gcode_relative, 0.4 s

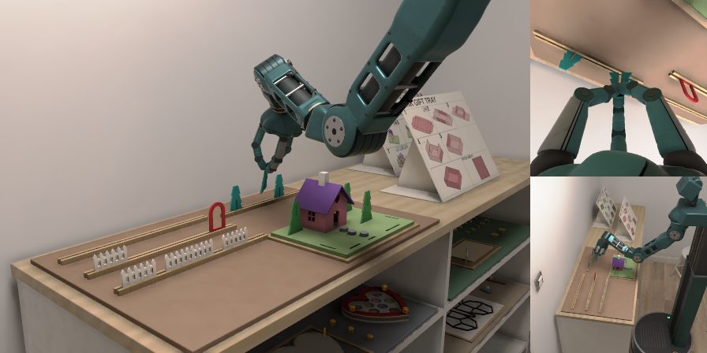R 582 -257 931, 35 -6 -94, 19 98 1, 0, tips 0 -5 150, 6 4 152, -11 6 153. Base. Camera -107 744 1193, 56 -80 -23, -82 -57 -1

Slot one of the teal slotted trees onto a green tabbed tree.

G91 G1 X-35.6 Y25.8 Z16.5 A-1.8 B3.6 C15.4 S0.0
M100 (thumb) 0.0 -4.5 3.2
M100 (index) 5.3 3.2 5.1
M100 (middle) -5.6 3.8 4.2
